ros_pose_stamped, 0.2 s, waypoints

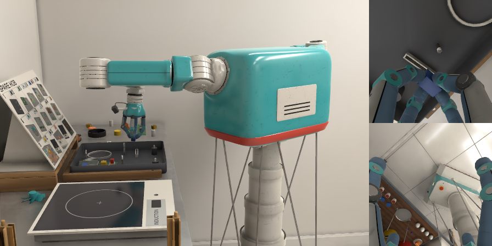R 391 -302 927, -1 1 -100, -93 37 1, 126, tips 0 -73 123, 72 0 123, 0 72 123, -72 0 123. L 360 346 882, -2 8 -100, 60 80 5, 10, tips 0 12 122, 18 0 122, 0 -12 123, -16 0 122. Base. Camera -974 1045 1296, 80 -56 -24, -58 -82 0
right_pose: {position: {x: 0.3909, y: -0.3018, z: 0.9272}, orientation: {x: 0.563, y: -0.827, z: -0.005, w: 0.002}}
right_gripper: {position: 0.1261}
right_thumb: {thumb_x: 0.0000, thumb_y: -0.0726, thumb_z: 0.1232}
right_index: {index_x: 0.0724, index_y: 0.0000, index_z: 0.1233}
right_middle: {middle_x: 0.0000, middle_y: 0.0724, middle_z: 0.1233}
right_ring: {ring_x: -0.0724, ring_y: 0.0000, ring_z: 0.1233}
left_pose: {position: {x: 0.3604, y: 0.3456, z: 0.8821}, orientation: {x: -0.316, y: -0.948, z: -0.036, w: 0.023}}
left_gripper: {position: 0.0103}
left_thumb: {thumb_x: 0.0000, thumb_y: 0.0120, thumb_z: 0.1224}
left_index: {index_x: 0.0177, index_y: 0.0000, index_z: 0.1224}
left_middle: {middle_x: 0.0000, middle_y: -0.0118, middle_z: 0.1226}
left_ring: {ring_x: -0.0160, ring_y: 0.0000, ring_z: 0.1224}
base: {forward: 0.0000, left: 0.0000, turn_left: 0.000}

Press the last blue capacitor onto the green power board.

right_pose: {position: {x: 0.3911, y: -0.3020, z: 0.9270}, orientation: {x: 0.563, y: -0.827, z: -0.005, w: 0.002}}
left_pose: {position: {x: 0.3356, y: 0.3928, z: 0.8816}, orientation: {x: -0.297, y: -0.954, z: -0.037, w: 0.027}}
left_gripper: {position: 0.0000}
left_thumb: {thumb_x: 0.0000, thumb_y: -0.0020, thumb_z: 0.1142}
left_index: {index_x: -0.0039, index_y: 0.0000, index_z: 0.1109}
left_middle: {middle_x: 0.0000, middle_y: 0.0100, middle_z: 0.1084}
left_ring: {ring_x: 0.0055, ring_y: 0.0000, ring_z: 0.1098}
base: {forward: -0.0002, left: 0.0000, turn_left: 0.000}
